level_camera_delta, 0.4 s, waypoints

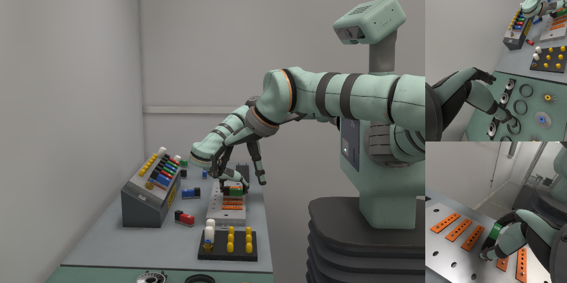R 69 486 1362, 4 88 47, 100 0 -8, 61, tips 13 3 105, 16 77 105, 4 77 105. L 52 251 786, 0 100 0, 84 0 -55, 81, tips 13 10 103, 18 -89 104, 3 -90 105. Base. Camera 549, 0 22 97, 100 0 0

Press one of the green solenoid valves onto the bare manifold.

R501511500500500500485t502544489i500468495m501483498 L501500499 B500500500
